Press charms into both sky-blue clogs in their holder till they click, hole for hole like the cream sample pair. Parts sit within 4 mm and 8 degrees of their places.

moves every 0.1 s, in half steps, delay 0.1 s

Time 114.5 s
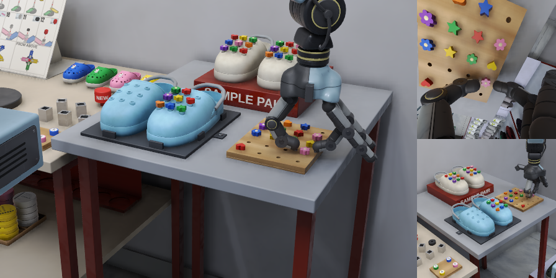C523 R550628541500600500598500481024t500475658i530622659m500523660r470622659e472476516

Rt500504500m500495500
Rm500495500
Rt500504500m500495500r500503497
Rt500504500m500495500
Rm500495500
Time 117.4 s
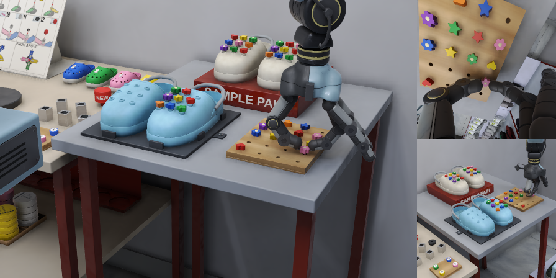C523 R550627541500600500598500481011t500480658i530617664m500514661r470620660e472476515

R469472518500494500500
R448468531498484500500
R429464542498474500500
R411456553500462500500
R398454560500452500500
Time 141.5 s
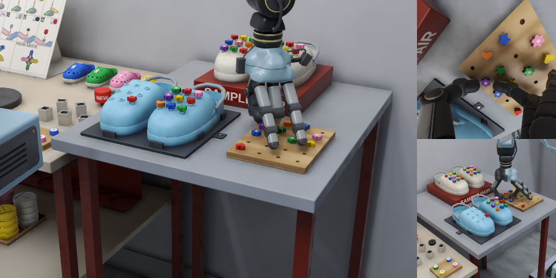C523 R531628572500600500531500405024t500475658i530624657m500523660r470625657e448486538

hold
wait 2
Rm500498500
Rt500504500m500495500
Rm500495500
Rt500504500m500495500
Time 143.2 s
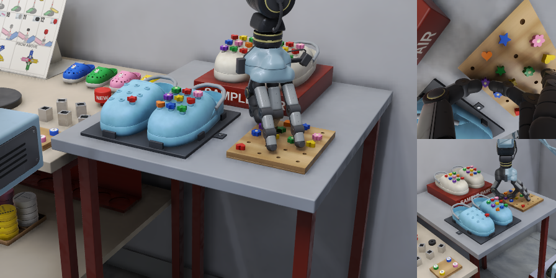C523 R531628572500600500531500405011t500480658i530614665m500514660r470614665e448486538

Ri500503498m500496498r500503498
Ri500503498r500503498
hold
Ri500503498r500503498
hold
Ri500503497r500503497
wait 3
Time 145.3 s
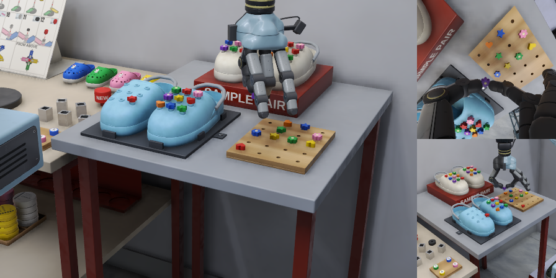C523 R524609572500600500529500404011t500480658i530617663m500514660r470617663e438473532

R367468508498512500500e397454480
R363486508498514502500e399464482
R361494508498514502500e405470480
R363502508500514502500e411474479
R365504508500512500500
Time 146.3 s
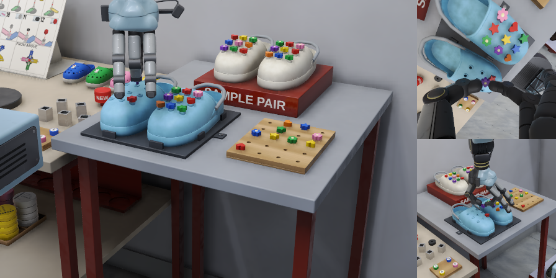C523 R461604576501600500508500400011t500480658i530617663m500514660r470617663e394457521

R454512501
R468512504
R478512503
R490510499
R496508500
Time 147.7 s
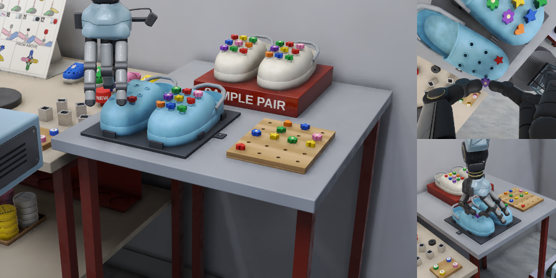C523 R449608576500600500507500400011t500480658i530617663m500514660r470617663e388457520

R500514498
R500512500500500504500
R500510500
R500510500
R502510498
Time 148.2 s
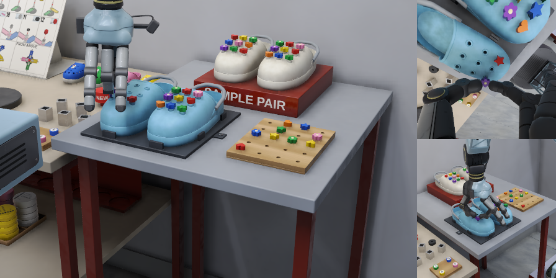C523 R449611576497600500506500400011t500480658i530617663m500514660r470617663e391459522

R500508498
R500508498
R500508500
hold
Ri500503497r500503497
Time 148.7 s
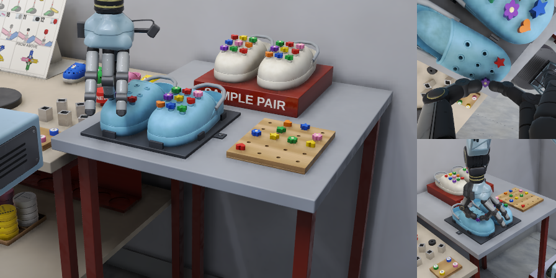C523 R449613576497600500506500400011t500480658i530617663m500514660r470617663e391460523

Rm500497499
Ri500502498r500502498
Ri500500501r500500501
Rt500502499i500499501m500499499r500499501
R500500500t500500501m500499500
Rt500499500m500501500
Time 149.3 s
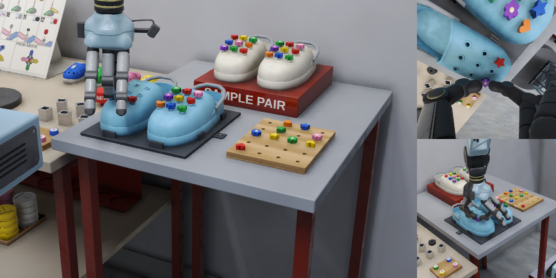C523 R449613576497600500506500400011t500480658i530620661m500514660r470620661e391460524

hold
Rt500498500i500501499m500502500r500501499
R500498500t500498500m500502500
Rt500495500i500502499m500507500r500502499
Rt500496500i500504498r500504498
R500496500t500498500i500503498r500503498
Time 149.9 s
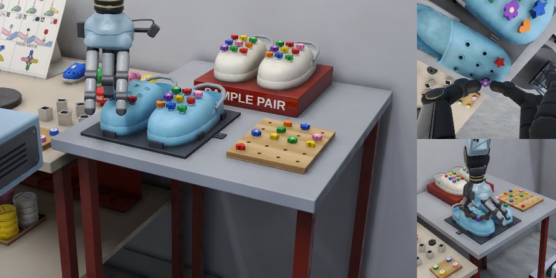C523 R449613576497600500506500400017t500477658i530620660m500518660r470620660e391460523

R500494500i500502498r500502498
R500490496498500500500i500501499r500501499
R501490488496500498500i500505496r500505496
R501492482492500496500i500505496r500505496
R501496478490500495500
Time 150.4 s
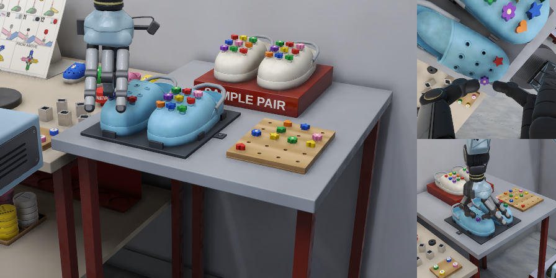C523 R449611575497600499506499400024t500475658i530622660m500522660r470622660e390459522

R501502480492500496500
R501506484494500498500i500501499r500501499
R501510490
R500514498
R500518500
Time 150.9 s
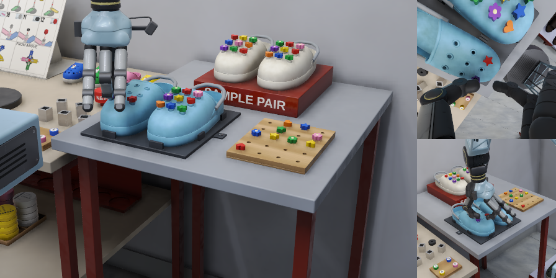C523 R450612571500600493506493400024t500475658i530623658m500522660r470623658e387460523

R500520498
R500524498
R500524496t500499503
R500524496496500500500t500498505
R500522494t500497506
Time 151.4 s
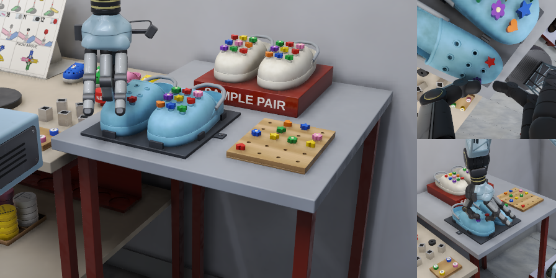C523 R450613572500600495506495400021t500477654i530623658m500522660r470623658e388461524

Rt500496507
Rt500495508
Rt500494509
R500518494t500494510
R500504494t500493510
R502486494t500492510
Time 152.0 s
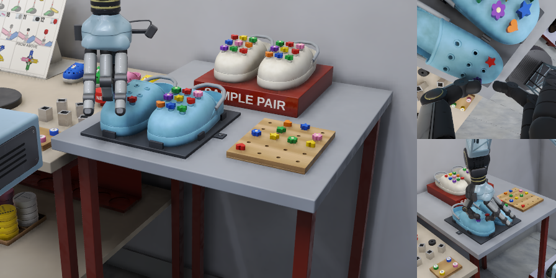C523 R450613571500600495506495400021t500478655i530623658m500522660r470623658e388460524

R512474495t500492509
R530466500496498500500
R562464498498492500500t500501498
R592472495500486500500t500504494
R620482495502478500500
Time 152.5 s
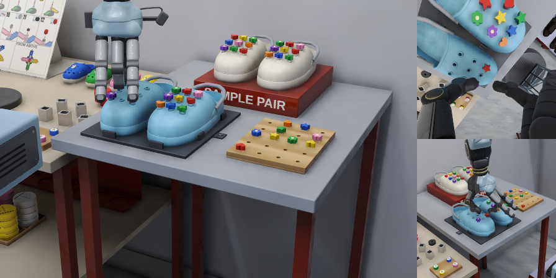C523 R458606570501600493509493401027t500472663i530623658m500522660r470623658e390458522

R634490496502474500500t500503496
R641494494504468500500
R643500492504466500500
R641504492504466500500
R639508494504468500500
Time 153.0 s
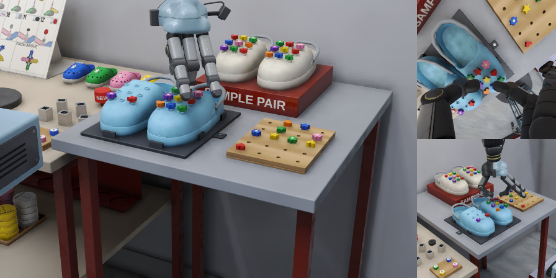C523 R492604569501600496535496406023t500476658i530623658m500522660r470623658e412460525

R639514494504468500500e603534514
R639520494504468500500e605540512
R630528496504470500500e604546510
R619536495504474500500e600548508
R594544498504482500500e584550509
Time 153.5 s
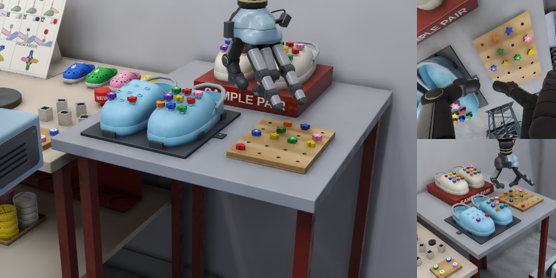C523 R526609568500600498559498419023t500476658i530623658m500522660r470623658e439469528

R572548498502488500500
R544550499502494500500
R524546499
R510538501502500498500
R504528500
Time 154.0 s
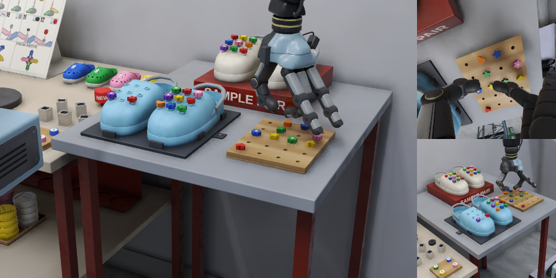C523 R540621567499600499565500424023t500476658i530623658m500522660r470623658e455481531

R500518500
R500512500
hold
hold
hold
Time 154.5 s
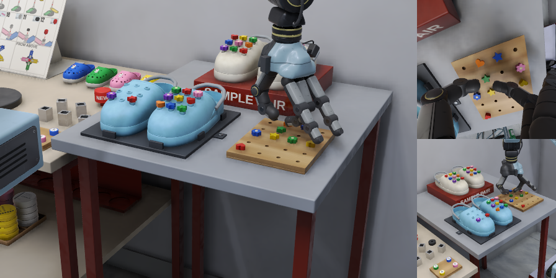C523 R540624568500600500565500424023t500476658i530623658m500522660r470623658e457483532

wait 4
R500506500
R500512500
R500516500
R500514500
R500512498
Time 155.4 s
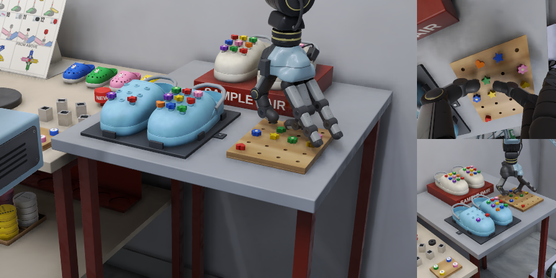C523 R540626568500600500565500424023t500476658i530623658m500522660r470623658e457484532

R500508498
R500506500
hold
hold
hold
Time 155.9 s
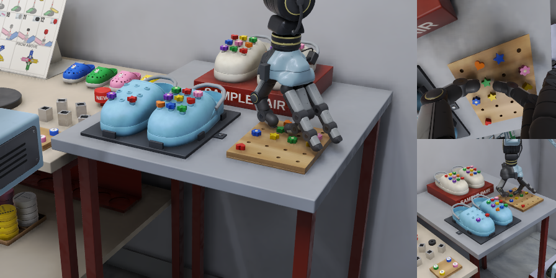C523 R540628568500600500565500424023t500476658i530623658m500522660r470623658e458485533

Rt500501500m500498500
Rt500504500m500495500
hold
Rt500504500m500495500
Rt500504500m500495500
Rm500495500
Rt500501500m500498500
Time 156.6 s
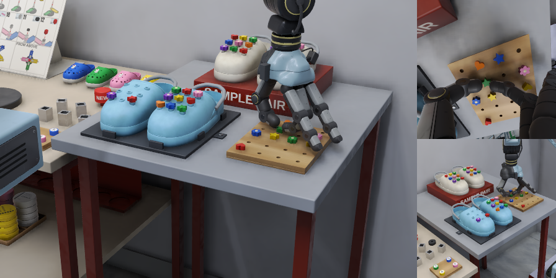C523 R540628568500600500565500424012t500480658i530623658m500516660r470623658e458485533

Rt500501498i500500499m500497498r500500499
Ri500497503m500496497r500497503
Rt500503498i500495504m500495498r500495504
Ri500496504r500496504
Ri500496503r500496503
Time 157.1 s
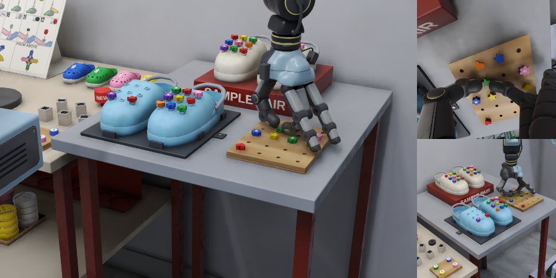C523 R540628568500600500565500424012t500480658i530618663m500515660r470618663e458485533

Ri500495503r500496503
hold
Ri500501499r500501499
Ri500502499r500501499
Ri500502499
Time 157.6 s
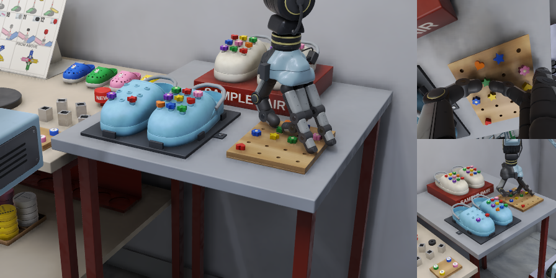C523 R540628568500600500565500424012t500480658i530609670m500515660r470611668e458485533

Rr500502499
Ri500501499r500502499
hold
hold
hold
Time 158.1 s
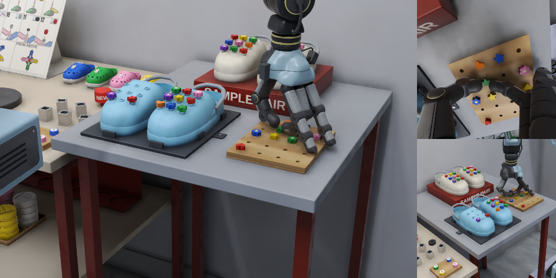C523 R540628568500600500565500424012t500480658i530608670m500515660r470611668e458485533

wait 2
R500498500
R500494500
R500488500
R500480498
R498466500
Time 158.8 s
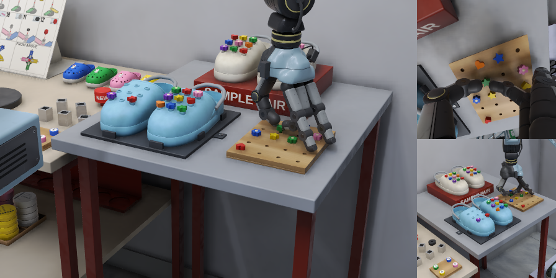C523 R540627568500600500565500424012t500480658i530607671m500515660r470610669e457485532

R494450500
R480430501500502500500
R462416504500506500500
R428418506500514500500
R397430508500520500500
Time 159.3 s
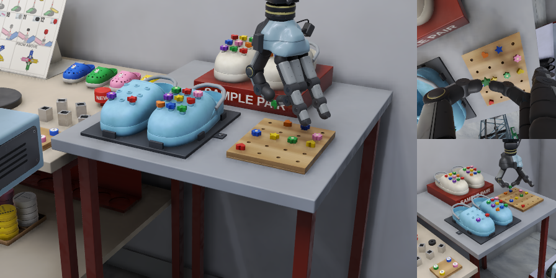C523 R535611568501600500563500422012t500480658i530607671m500515660r470610669e451476529

R373452511498526502500
R363468510498528502500
R361486510498530502500
R359492510500530500500e396468490
R359500512500530500500
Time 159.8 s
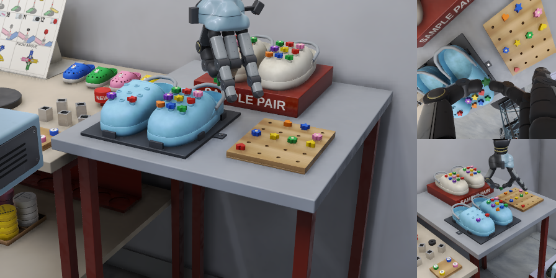C523 R503601570500600500543500410012t500480658i530607671m500515660r470610669e427461524

R361504512500528502500
R369510510498524502500
R379510507498522502500
R393512508500516502500
R413512507500512502500
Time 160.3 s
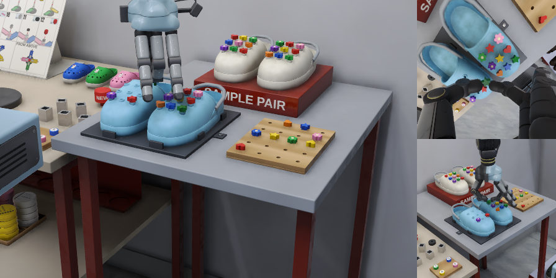C523 R470603573500600500522500402012t500480658i530607671m500515660r470610669e404456521

R438512504500508500500
R452514503
R466512502500502500500
R478512501
R488510501
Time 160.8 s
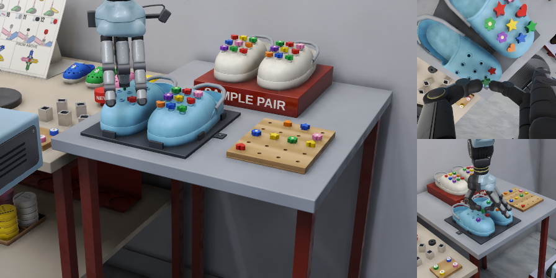C523 R456606573501600500517500401012t500480658i530607671m500515660r470610669e394455519

R494508502
hold
hold
hold
hold
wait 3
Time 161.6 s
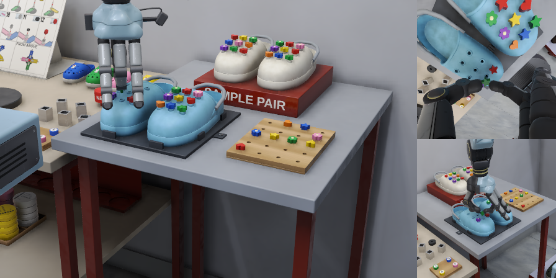C523 R455607574500600500517500401012t500480658i530607671m500515661r470610669e394456520

R500506498498500500500
R500512498496500500500
R500514498
R500512498498498500500
R500510498
R500510500
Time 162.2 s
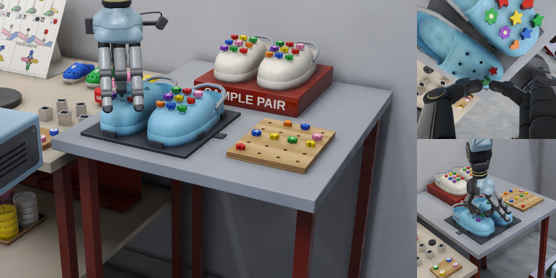C523 R455610573501600498517498402012t500480658i530607671m500515661r470610669e394458522

R500510500
R500508500
R500508500
R500506500
R500504498
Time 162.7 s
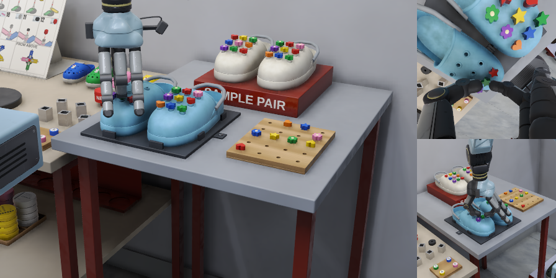C523 R455612573501600498518498402012t500480658i530607671m500515661r470610669e394459523

hold
hold
Rt500502499i500501499m500496499r500501499
R500500500t500501500i500501500m500499500
Rt500499500m500501500r500501500
Ri500502499
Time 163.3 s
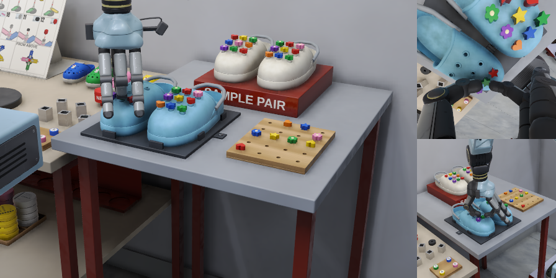C523 R455612573501600498518498402012t500480658i530605672m500515661r470608670e394459523

Rt500498500m500502500
Rt500497500i500504497m500504500r500505497
R500498500t500495500i500510493m500507500r500510493
R500496500t500496500i500511492r500511491
R500494500t500498500i500511491r500509492
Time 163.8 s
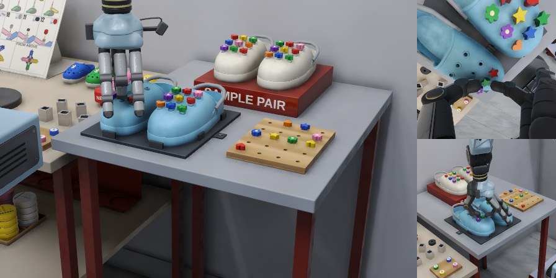C523 R455612573501600498518498402019t500477658i530611668m500519661r470614666e394459523

R500492498i500508493r500506494
R502492492498500500500r500504496
R503490484496500500500r500503498
R505494478494500500500t500501500i500505496
R505498478494500500500
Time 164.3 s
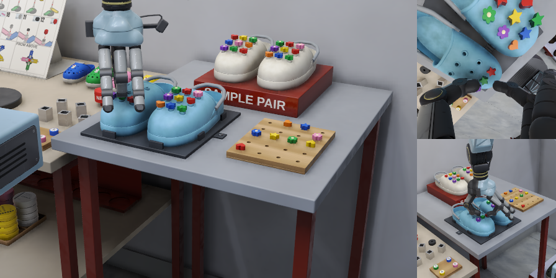C523 R455611572501600497518497402025t500475658i530619662m500523661r470624657e394458522

R505504482494500500500i500505496
R503508488
R500512494i500501499
R500516498
R500518498i500502498m500500499
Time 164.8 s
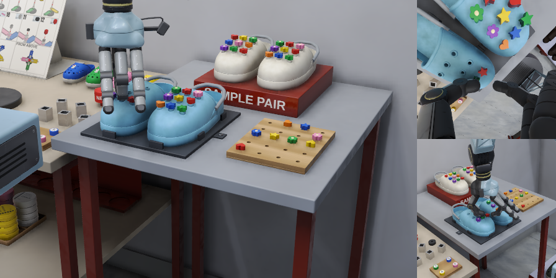C523 R456611568501600493518493402024t500476658i530623658m500523661r470625657e393458523

R500522498t500499501
R500524496
R500526496t500497504
Rt500497506
Rt500496507
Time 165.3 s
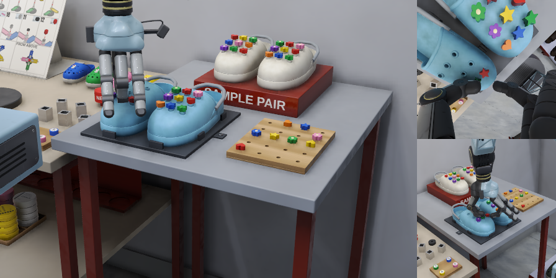C523 R456613569501600495518495402022t500477653i530623659m500523660r470625657e394459523

Rt500495508
Rt500495509
Rt500494509
R500512494t500493510
R500494494t500493510
R502476494t500492509
